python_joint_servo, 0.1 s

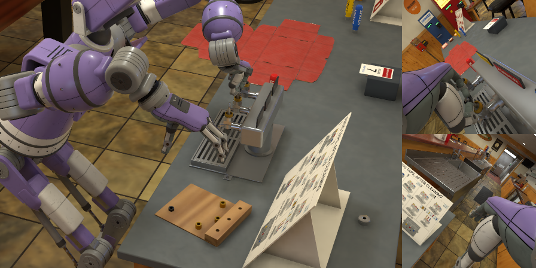R joints 17 116 36 74 119 -70 -6, 522 -453 424, 12 7 -99, 98 12 12, 96, tips 15 -12 123, 21 106 124, 4 106 125, -13 107 122. L joints 152 28 -119 111 95 -108 151, 467 186 194, -5 10 -99, -18 -98 -9, 4, tips 17 -33 106, 18 -59 108, 7 -44 65, -10 -42 58. Torso joints 355. Base. Camera 828 -1510 1212, -22 80 -56, 96 29 4
right.servo_j([0.295, 2.019, 0.626, 1.293, 2.071, -1.230, -0.108])
right.gripper.move(0.096)
right.move_thumb(0.015, -0.012, 0.123)
right.move_index(0.021, 0.106, 0.124)
right.move_middle(0.004, 0.106, 0.125)
right.move_ring(-0.013, 0.107, 0.122)
left.servo_j([2.657, 0.495, -2.074, 1.941, 1.656, -1.891, 2.637])
left.gripper.move(0.004)
left.move_thumb(0.017, -0.033, 0.106)
left.move_index(0.018, -0.059, 0.108)
left.move_middle(0.007, -0.044, 0.065)
left.move_ring(-0.010, -0.042, 0.058)
torso.move(0.355)
base.move(0.000, 0.000, 0.000)

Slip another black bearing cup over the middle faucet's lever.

left.servo_j([2.622, 0.494, -2.089, 1.953, 1.628, -1.869, 2.666])
left.gripper.move(0.000)
left.move_thumb(0.017, -0.035, 0.105)
left.move_index(0.019, -0.055, 0.106)
